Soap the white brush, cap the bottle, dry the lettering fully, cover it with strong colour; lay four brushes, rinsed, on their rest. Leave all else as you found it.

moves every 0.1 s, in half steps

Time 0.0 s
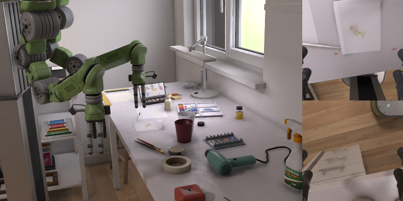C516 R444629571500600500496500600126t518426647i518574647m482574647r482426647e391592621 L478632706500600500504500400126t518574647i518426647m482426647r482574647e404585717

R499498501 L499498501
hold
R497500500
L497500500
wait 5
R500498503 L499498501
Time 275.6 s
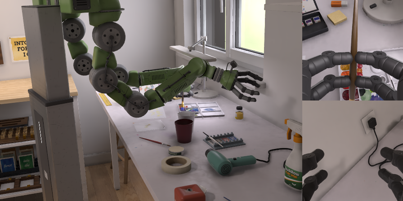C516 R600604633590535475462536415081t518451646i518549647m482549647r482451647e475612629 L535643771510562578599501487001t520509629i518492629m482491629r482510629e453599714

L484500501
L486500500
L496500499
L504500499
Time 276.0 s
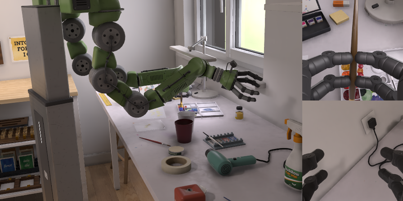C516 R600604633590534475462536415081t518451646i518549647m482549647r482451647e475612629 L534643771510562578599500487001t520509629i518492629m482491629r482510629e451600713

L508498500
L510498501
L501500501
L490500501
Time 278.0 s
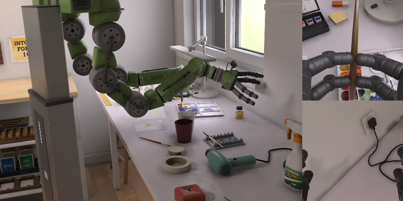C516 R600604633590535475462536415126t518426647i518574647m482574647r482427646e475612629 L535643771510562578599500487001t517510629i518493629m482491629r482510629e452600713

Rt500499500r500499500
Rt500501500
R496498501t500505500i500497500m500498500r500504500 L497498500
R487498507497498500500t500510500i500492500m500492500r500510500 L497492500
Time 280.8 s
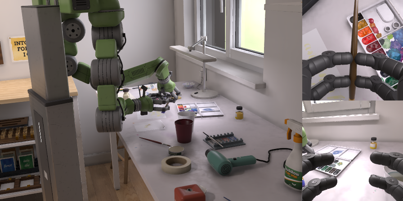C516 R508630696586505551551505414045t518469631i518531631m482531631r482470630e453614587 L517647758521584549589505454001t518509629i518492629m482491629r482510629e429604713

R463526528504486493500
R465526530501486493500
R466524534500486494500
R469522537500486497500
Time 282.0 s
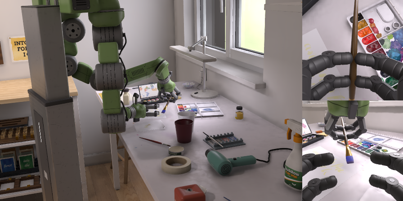C516 R493645722566511574575498434045t518469631i518531631m482531631r482470630e455619600 L517647758521584549589505454001t518509629i518492629m482491629r482510629e429604713

R493512544486484508500
R496512541487484510500 Li500526476
R497510540487484510500e490506521
R500510540486484511500 Le503492500
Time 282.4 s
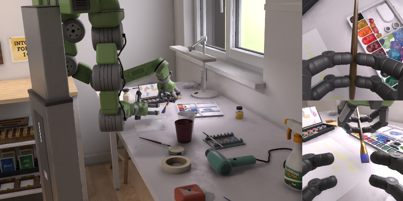C516 R492648732556523580582498443045t518469631i518531631m482531631r482469630e453620605 L517647758521584549589505454001t518509629i518492629m482491629r482510629e429604713

R501508541486484511500
R503506537486484511500
R501506533487486510500
R501504524491488508500
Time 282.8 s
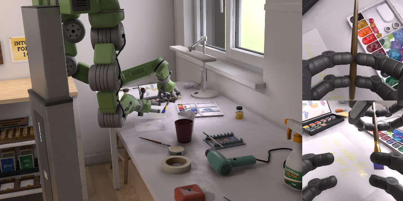C516 R493650740545534583588499453045t518469631i518531631m482531631r482469630e452619612 L517647758521584549589505454001t518509629i518492629m482491629r482510629e429604713

R501502516494492506500
R499500507
hold
R499500499499500501500
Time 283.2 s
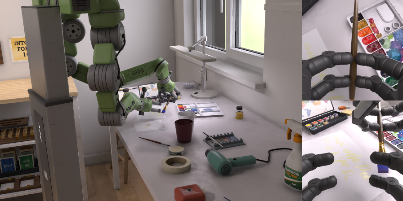C516 R493651741542537583589500455045t518469631i518531631m482531631r482469630e452618614 L517647758521584549589504454001t518509629i518492629m482491629r482510629e429604713

hold
hold
hold
hold
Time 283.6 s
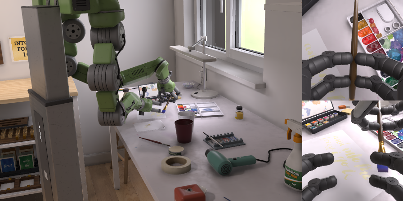C516 R493651741542537583589500455045t518469631i518531631m482531631r482469630e452618614 L517647758521584549589504454001t518509629i518492629m482491629r482510629e429604713

L499500499
L500500497
hold
hold
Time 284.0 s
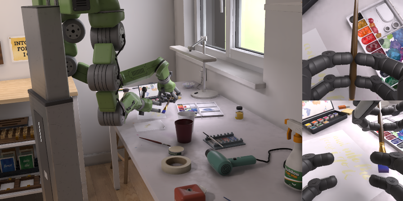C516 R493651741542537583589500455045t518469631i518531631m482531631r482469630e452618614 L518647758521584549589504454001t518509629i518492629m482491629r482510629e429604713

hold
R497504500e500512500 Le504508501
R497512500
R499520501
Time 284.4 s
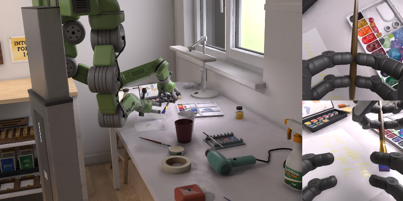C516 R493653742542537583589500455045t518469631i518531631m482531631r482469630e452619614 L518647758521584549589505454001t518509629i518492629m482491629r482510629e429605713

R499524501
R499526499
R499522499500498500500
R499514499
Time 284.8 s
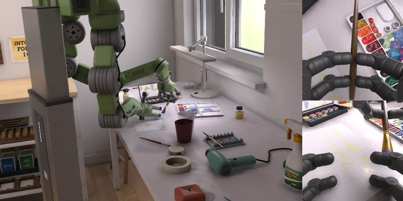C516 R493658742541537583590500455045t518469631i518531631m482531631r482469630e453620615 L518647758521584549589504454001t518509629i518492629m482491629r482510629e429605713

R499508499
hold
hold
hold
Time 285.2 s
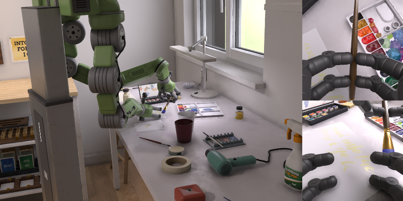C516 R493658742541537583590500456045t518469631i518531631m482531630r482470630e453620615 L518647758521584549589504454001t518509629i518492629m482491629r482510629e429605713

R499506499r500499501
R499512499
R499518499
R500522497m500500501
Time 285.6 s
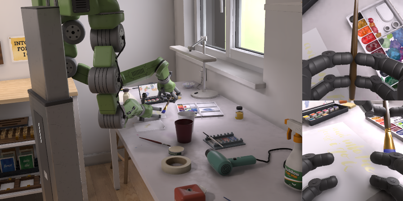C516 R493658742541536584590500456046t518469631i518531631m482532630r482470630e453621616 L518647758521584549589504454001t518509629i518492629m482491629r482510629e429605713

R500522497
hold
Rr500497502
Rm500499502
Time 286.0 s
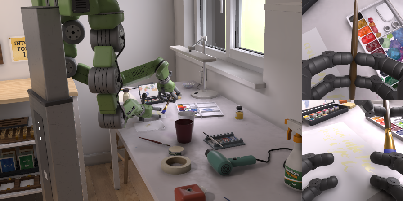C516 R492658742541537583590500456046t518469631i518531631m482532630r482470630e453621616 L518647758521584549589504454001t518509629i518492629m482491629r482510629e429605713

Rm500498502 L500500503
R501526496r500496502 L500502511499498501500
L500504520
Rm500498502 L500506523
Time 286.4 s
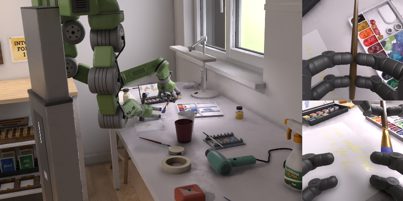C516 R493658742541536583590500456046t518469631i518531631m482532630r482470630e453621616 L517647760520585549589505455001t518509629i518492629m482491629r482510629e430604713

R500528497r500496503 L500510520
L500520511
Rr500495503 L500528506
L500522503
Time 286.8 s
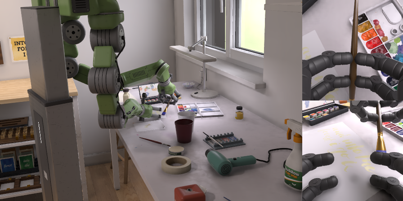C516 R492658742541536583590500456046t518469631i518531631m482532630r482471630e453621616 L518651762520585549589505455001t518509629i518492629m482491629r482510629e431606714

Rr500494503 L499514504
Rm500497502 L500506511
Rr500493503 L499504521i499526475m499525482r499473479
L499504535i499526475m499525482r499473479
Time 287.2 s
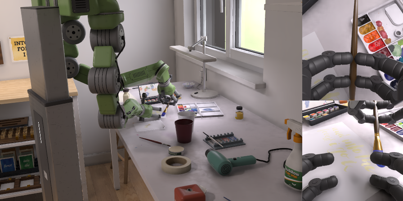C516 R492658742541536583590500456046t518469631i518531631m482532631r482470630e453621616 L517652765520585549589505455001t518509629i518492629m482491629r482510629e431606715

Rr500493503 L497502548i499526475m499525483r499473480
Rr500493503 L497502554
Rm500497501 L497504554i499526475m499525483r499473480
Rr500492503 L497502554i499526475m499525483r499473480
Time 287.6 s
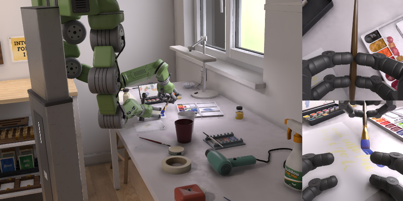C516 R492658742541536584590499456046t518469631i518531631m482531631r482470630e453621616 L517652776520585549589505455001t518509629i518492629m482491629r482510629e432606718

L497502554i499526475m499525483r499473480
L497502554i499526475m499525483r499473480
L496502552i499526475m499525483r499473480
Rr500492503 L496502552i499526475m499525483r499473480
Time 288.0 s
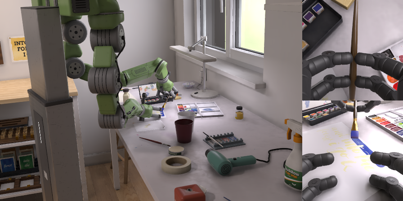C516 R492658742541536584590500456046t518469631i518531631m482531631r482470630e453621616 L516653787520585549589505455001t518509629i518492629m482491629r482510629e434605722

Rm500497500 L497502554i499526475m499525483r499473480
L497502554i499526474m499525483r499473480
Rr500491503 L496502552i499526475m499525483r499473480
L497502551i499526474m499525483r499473480
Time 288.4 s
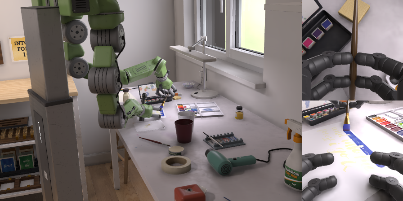C516 R492658742541536584590500456046t518469631i518531631m482531631r482469630e453621616 L515652798520585549589505455001t518509629i518492629m482491629r482510629e437603727

L498502549i499526474m499525483r499473480
L497502540i499526474m499525483r499473480
L497502528i499526474m499525483r499473480
Rr500491504 L499502516i499526474m499525483r499473480
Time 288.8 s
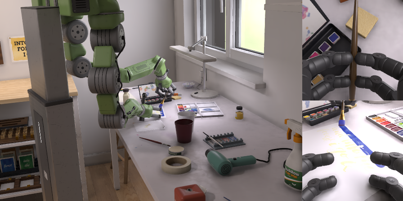C516 R492658742541536584590500456046t518469631i518531631m482531630r482469630e453621616 L515653805520585549589505455001t518509629i518492629m482491629r482510629e439602731

Rm500498501 Li499526474m499525483r499473480
Li499526474m498525483r499473480
Li499526474m498525483r499473480
L500500503i499526474m498525483r499473480
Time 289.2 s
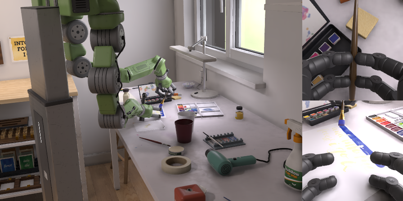C516 R492658742541536584590500456046t518469631i518531631m482531631r482469630e453621616 L515652805520585549589505455001t518509629i518492629m482491629r482510629e439602731

Rm500499501 L500490503i499526474m498525483r499473480
L500480497i499526474m498525483r499473480
L500476466501502499500t501485489i499526474m498525483r498473480
L499480431i499526474m498525483r498473480
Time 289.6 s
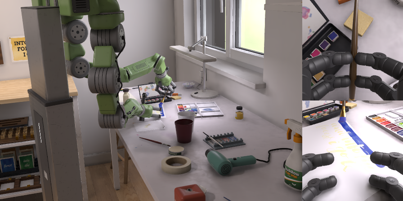C516 R492658742541536584590500456046t518469631i518531631m482531630r482469630e453621616 L515648800521584549589505454001t519509628i518492629m482491629r482510629e438602729

L496490402i499526475m498525483r498473480
L496500385t499485491i499526475m498525482r498473479
L496506377i499526475m498525481r499473478
L497504381i499526475m498525481r499473478
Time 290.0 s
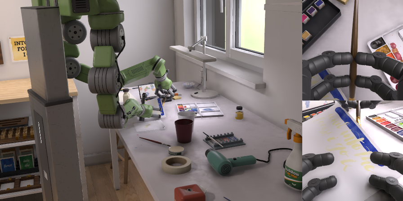C516 R492658742541536584590500456046t518469631i518531631m482531631r482469630e453621616 L514647774522584550589505454001t519509629i518492629m482491630r482510630e430605718

L497504395i499526474m498525481r499473478
L499508414t500485490i499526474m498525481r499473478
L500518452i499526474m498525481r499473478
L500530486i499526474m499525481r499473478
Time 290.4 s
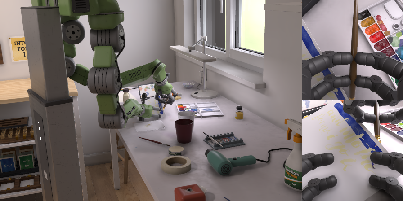C516 R492658742541536584590500456046t518469631i518531631m482531631r482469630e453621616 L514650759521584550589505454001t519509629i518492629m482491630r482510630e426607712

Rm500500501 L500526500i499526474m499525481r499473478
L500514503i499526474m499525481r499473478
L497512511i499526474m499525482r499473479
R501528496 L496508521i499526475m499525483r499473480
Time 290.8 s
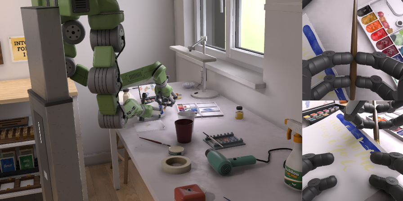C516 R492658742541536584590500456046t518469631i518531631m482531631r482469630e453621616 L514653760521585549589504454001t519509629i518492629m482491629r482511629e426607713

Rr500490505 L497504534i499526474m499525483r499473480
L499502547i499526474m499525483r499473480
L498504552t499482487i500527478m500528479r500471479
Rr500490504 L497504554
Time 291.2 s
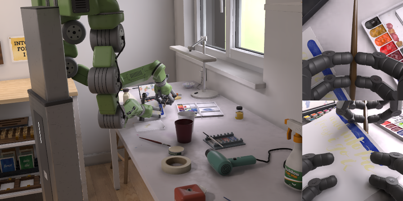C516 R492658742541536584590500456046t518469631i518531631m482531631r482469631e453621616 L513653769521585549589504454001t518509629i518492630m482491629r482510629e427607715

L498502552
L497502551
L497502551
L497502551t501481486i500528476m500528478
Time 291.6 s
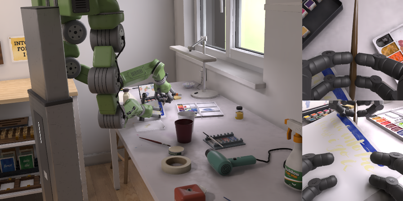C516 R492658742541536584590500456046t518469631i518531631m482531631r482469631e453621616 L513653780521585549589505454002t517510630i518492630m482491629r482510629e429607718

L498502552
Rr500490503 L497502551
L498500549
Rm500501500 L497502551
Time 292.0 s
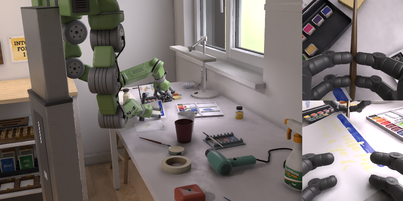C516 R492658742541536584590500456046t518469631i518531631m482531631r482469631e453621616 L512653791521585549589505454002t518509630i518492630m482491629r482510629e432606723

L497502551
L498502549
L498502549
Rr500489504 L496502547
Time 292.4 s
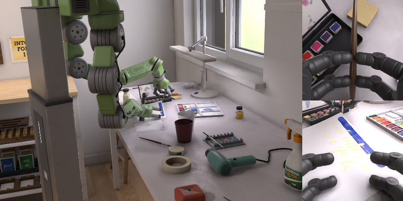C516 R492658742541536584590500456046t518469631i518531631m482531630r482469630e453621616 L512653801521585549589505454002t518509630i518492631m482491629r482510629e435605728

L497500537
L500502525
L500502514
hold
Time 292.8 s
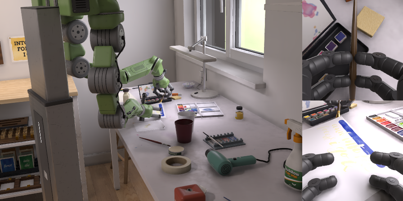C516 R492658742541536584590500456046t518469631i518531631m482531630r482469630e453621616 L512653806521585549589505454002t518509630i518492631m482491629r482510629e436604731

Rm500501501
hold
hold
Rm500501502 L501500504
